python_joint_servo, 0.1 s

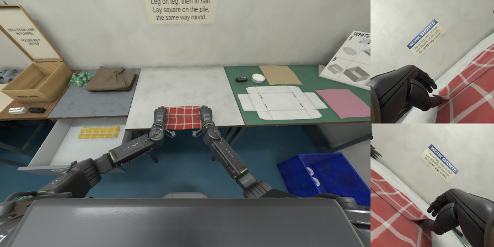R joints 9 13 -31 89 -58 -26 75, 589 -97 808, 71 6 -70, 70 6 71, 16, tips 13 25 104, 18 54 105, 3 54 105, -10 52 102, -24 54 92. L joints 27 31 -64 91 -52 -51 100, 584 121 808, 71 -1 -71, -70 1 -71, 17, tips 13 -25 105, 18 -54 105, 3 -55 105, -11 -54 102, -23 -54 92. Torso joints 730. Base. Head 0 56. Camera 124 0 1388, 56 0 -83, 0 -100 0
right.servo_j([0.151, 0.226, -0.542, 1.549, -1.006, -0.451, 1.305])
right.gripper.move(0.016)
right.move_thumb(0.013, 0.025, 0.104)
right.move_index(0.018, 0.054, 0.105)
right.move_middle(0.003, 0.054, 0.105)
right.move_ring(-0.010, 0.052, 0.102)
right.move_little(-0.024, 0.054, 0.092)
left.servo_j([0.468, 0.544, -1.123, 1.580, -0.901, -0.893, 1.738])
left.gripper.move(0.017)
left.move_thumb(0.013, -0.025, 0.105)
left.move_index(0.018, -0.054, 0.105)
left.move_middle(0.003, -0.055, 0.105)
left.move_ring(-0.011, -0.054, 0.102)
left.move_little(-0.023, -0.054, 0.092)
torso.move(0.730)
base.move(0.000, 0.000, 0.000)
head.move(-0.003, 0.978)

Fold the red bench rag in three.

right.servo_j([0.103, 0.227, -0.529, 1.596, -1.053, -0.447, 1.330])
right.gripper.move(0.018)
right.move_thumb(0.012, 0.023, 0.105)
right.move_index(0.018, 0.055, 0.106)
right.move_middle(0.003, 0.056, 0.105)
right.move_ring(-0.010, 0.055, 0.102)
right.move_little(-0.023, 0.057, 0.092)
left.servo_j([0.438, 0.561, -1.125, 1.627, -0.931, -0.922, 1.742])
left.gripper.move(0.019)
left.move_thumb(0.013, -0.024, 0.105)
left.move_index(0.018, -0.055, 0.105)
left.move_ring(-0.011, -0.055, 0.102)
left.move_little(-0.023, -0.057, 0.092)
head.move(-0.005, 0.978)
